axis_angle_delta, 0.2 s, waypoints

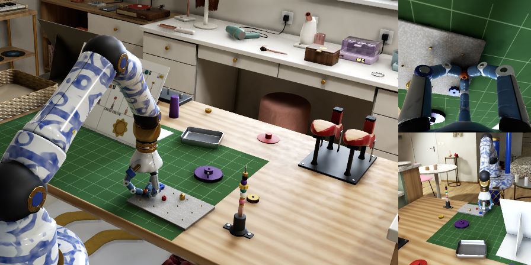R 584 -34 10, 1 0 -100, 56 83 1, 14, tips 0 -15 133, 13 7 133, -13 8 133. Camera -620 -546 815, 87 26 -42, 32 -95 7

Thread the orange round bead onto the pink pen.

position: 0.0 0.0 0.0; rotation: 0.00 -0.10 -1.00 0.3; gripper: 0.0; thumb: 0.0 0.5 -0.3; index: -0.6 -0.4 -0.5; middle: 0.7 -0.4 -0.5
